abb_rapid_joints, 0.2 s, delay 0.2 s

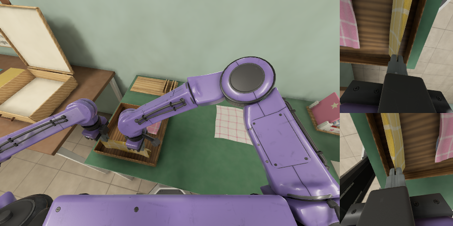R joints 115 -12 62 96 -43 -66 33, 323 133 119, -6 2 -100, 97 -23 -6, 2. L joints 57 82 112 130 -65 -106 -23, 366 312 120, -6 2 -100, -97 23 7, 2. Torso joints 758. Base. Head 0 55. Camera 121 1 683, 57 0 -82, 0 -100 0
T_ROB_R: MoveAbsJ [114.7,-11.8,62.1,95.7,-43.1,-65.7,33.2], vmax, fine, tool0;
T_ROB_R: g_MoveTo 2.4;
T_ROB_L: MoveAbsJ [57.2,82.5,111.6,129.7,-64.8,-106.2,-23.1], vmax, fine, tool0;
T_ROB_L: g_MoveTo 2.3;
Set_torso [757.9];
Set_base [0.0,0.0,0.0];
Set_head [0.0,55.0];

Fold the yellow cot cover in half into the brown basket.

T_ROB_R: MoveAbsJ [99.5,-6.8,61.9,79.7,-33.1,-75.0,15.3], vmax, fine, tool0;
T_ROB_R: g_MoveTo 3.6;
T_ROB_L: MoveAbsJ [59.4,62.6,108.5,107.3,-52.4,-126.9,-14.8], vmax, fine, tool0;
T_ROB_L: g_MoveTo 3.6;
Set_torso [758.9];
